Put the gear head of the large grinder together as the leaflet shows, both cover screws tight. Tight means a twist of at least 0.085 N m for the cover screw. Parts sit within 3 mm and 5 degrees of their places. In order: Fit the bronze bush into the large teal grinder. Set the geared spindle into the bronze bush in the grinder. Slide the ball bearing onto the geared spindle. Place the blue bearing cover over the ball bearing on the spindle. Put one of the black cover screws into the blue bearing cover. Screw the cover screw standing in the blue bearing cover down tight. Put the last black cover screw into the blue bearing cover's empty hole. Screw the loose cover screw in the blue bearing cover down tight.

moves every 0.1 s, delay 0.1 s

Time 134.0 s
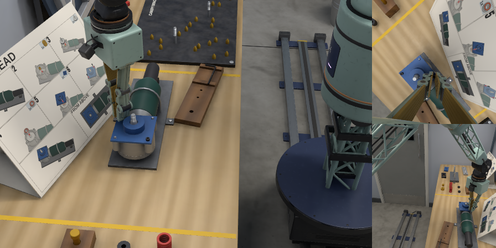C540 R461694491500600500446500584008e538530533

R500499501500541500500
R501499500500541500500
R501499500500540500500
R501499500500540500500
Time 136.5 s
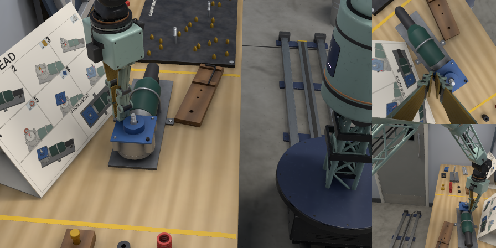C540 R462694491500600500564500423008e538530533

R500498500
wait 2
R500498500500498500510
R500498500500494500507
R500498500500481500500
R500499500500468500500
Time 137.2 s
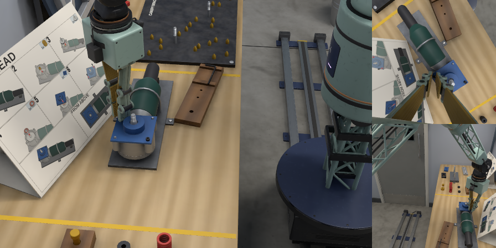C540 R461694491500600500569500428018e538530533

R500501500500461500500
R501501500500459500500
R501500500500459500500
R500500500500460500500
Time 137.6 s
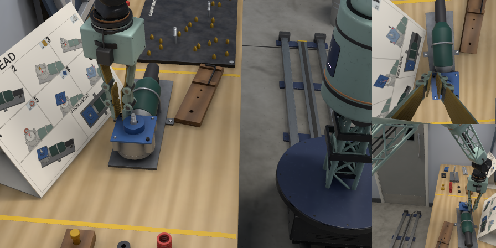C540 R462694491500600500598500478015e538530533

R499500500500460500500
R500500501500460500500
R500500501500460500500
R500500500500460500500
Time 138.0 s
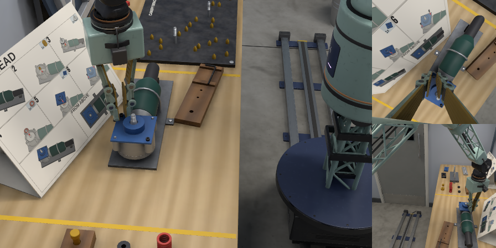C540 R462694491500600500593500537015e538530533

R500500499500460500500
R500500500500460500500
R500500500500460500500
R500501500500460500500
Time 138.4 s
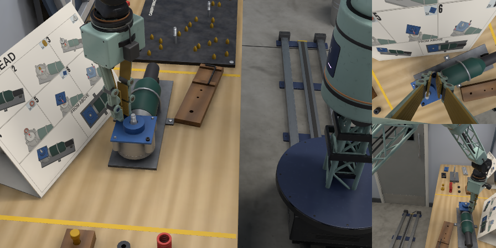C540 R462693491500600500555501583015e538530534

R500500500500461500500
R500500500501460500500
R500500500501460500500
R500500500500460500500
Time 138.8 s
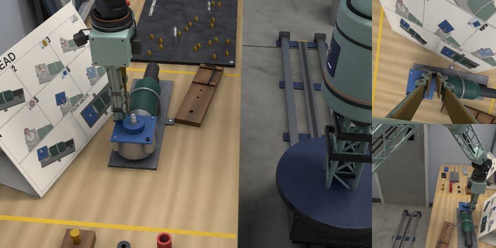C540 R462694491500600500498500600015e538530534

R500500500500460500500
R500500500500460500500
R500500500500460500500
R500500501500460500500
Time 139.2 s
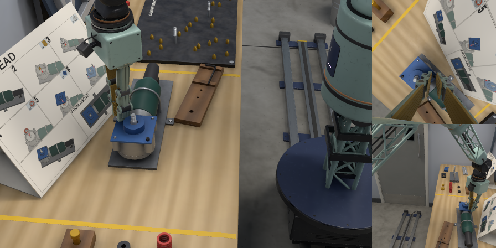C540 R462694491500600500442500582015e538530533

R500500500500460500500
R500500499500460500500
R500500500500460500500
R500500500500460500500
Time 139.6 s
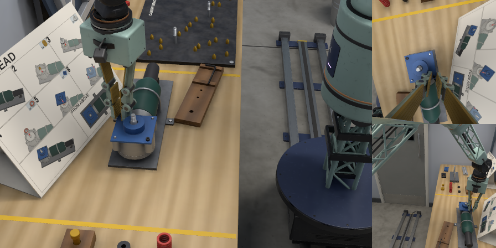C540 R462694491500600500406500534015e538530534

R500500500500460500500
R500500500500460500500
R500499500500460500500
R500500500500460500500
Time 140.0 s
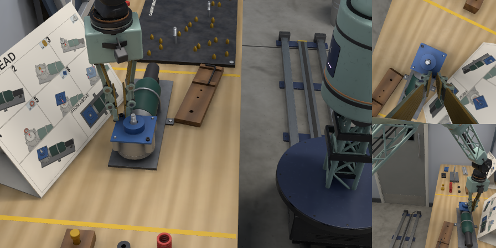C540 R462694491500600500403500475015e538530534

R500500500500460500500
R500500500500460500500
R500500500500460500500
R500500500500460500500
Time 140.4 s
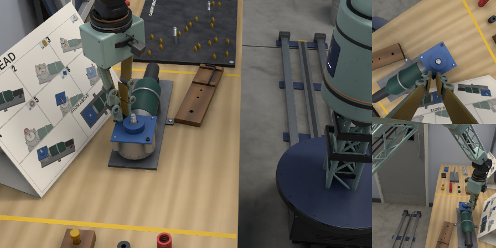C540 R462694491500600500435500424015e538530533

R500500500500460500500
R500500500500460500500
R500500500500460500500
R500500500500460500500
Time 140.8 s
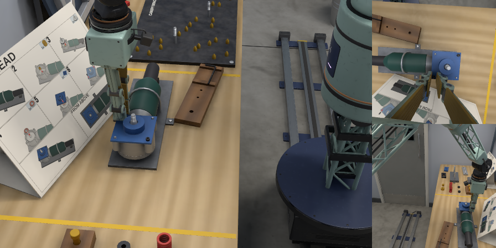C540 R462694491500600500489500401015e538530533

R500500500500465500484
R500500500500494500500
R500500500500524500500
R500500500500539500500
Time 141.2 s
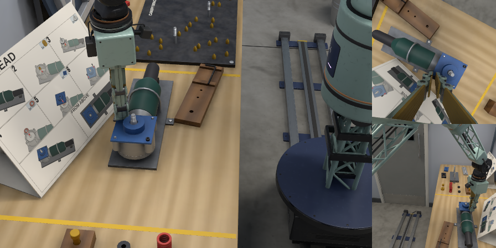C540 R462694491500600500516500401009e538530533

R500500500500541500500
R500500500500541500500
R500500500500541500500
R500500500500541500500
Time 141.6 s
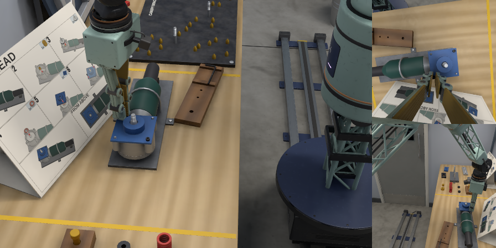C540 R462694491500600500457500410008e538530533

R500500501500540500500
R500500501500540500500
R500500501500540500500
R500500500500540500500
